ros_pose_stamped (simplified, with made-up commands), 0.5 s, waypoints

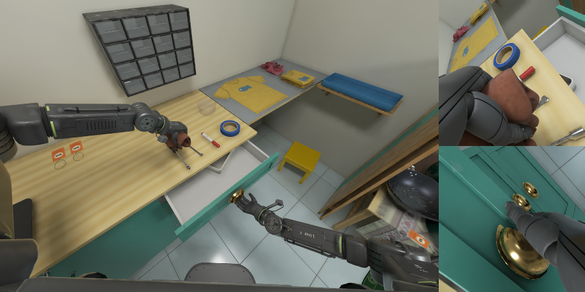R 449 -88 819, 74 64 20, 16 12 -98, 0, tips 54 80 67, 19 68 88, 4 73 95, -11 66 89, -28 74 91. L 563 170 1027, 0 0 -100, -73 68 0, 14, tips 14 -18 105, 18 -45 106, 3 -44 105, -11 -40 102, -24 -40 92. Base. Head 2 49. Camera 134 3 1497, 66 2 -75, 3 -100 0
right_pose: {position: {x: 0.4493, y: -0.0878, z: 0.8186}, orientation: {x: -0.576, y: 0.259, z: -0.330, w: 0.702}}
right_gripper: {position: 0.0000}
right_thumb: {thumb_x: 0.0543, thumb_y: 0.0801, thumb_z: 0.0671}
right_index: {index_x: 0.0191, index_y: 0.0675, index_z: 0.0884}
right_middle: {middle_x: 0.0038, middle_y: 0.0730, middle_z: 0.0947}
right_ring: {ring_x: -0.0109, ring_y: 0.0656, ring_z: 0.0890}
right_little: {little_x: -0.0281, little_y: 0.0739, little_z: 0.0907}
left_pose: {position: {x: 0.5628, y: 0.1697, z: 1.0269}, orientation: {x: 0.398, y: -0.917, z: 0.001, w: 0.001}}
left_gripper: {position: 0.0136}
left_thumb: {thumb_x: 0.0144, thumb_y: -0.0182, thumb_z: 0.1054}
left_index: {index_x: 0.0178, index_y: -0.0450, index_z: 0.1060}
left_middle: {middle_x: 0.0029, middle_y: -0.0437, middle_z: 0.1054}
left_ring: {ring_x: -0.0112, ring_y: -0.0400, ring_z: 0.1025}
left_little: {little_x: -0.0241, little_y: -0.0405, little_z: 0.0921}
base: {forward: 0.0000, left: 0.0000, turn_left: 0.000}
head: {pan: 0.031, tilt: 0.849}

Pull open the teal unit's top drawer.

right_pose: {position: {x: 0.3997, y: -0.1306, z: 0.8200}, orientation: {x: -0.576, y: 0.264, z: -0.326, w: 0.702}}
right_index: {index_x: 0.0191, index_y: 0.0663, index_z: 0.0878}
right_middle: {middle_x: 0.0038, middle_y: 0.0731, middle_z: 0.0948}
right_ring: {ring_x: -0.0108, ring_y: 0.0662, ring_z: 0.0888}
right_little: {little_x: -0.0279, little_y: 0.0635, little_z: 0.0928}
left_pose: {position: {x: 0.5621, y: 0.1694, z: 1.0275}, orientation: {x: 0.398, y: -0.917, z: 0.001, w: 0.000}}
left_gripper: {position: 0.0000}
left_thumb: {thumb_x: 0.0129, thumb_y: -0.0248, thumb_z: 0.1044}
left_index: {index_x: 0.0176, index_y: -0.0420, index_z: 0.1051}
left_middle: {middle_x: 0.0031, middle_y: -0.0430, middle_z: 0.1054}
left_ring: {ring_x: -0.0108, ring_y: -0.0386, ring_z: 0.1018}
left_little: {little_x: -0.0227, little_y: -0.0398, little_z: 0.0913}
base: {forward: -0.0001, left: 0.0001, turn_left: 0.000}
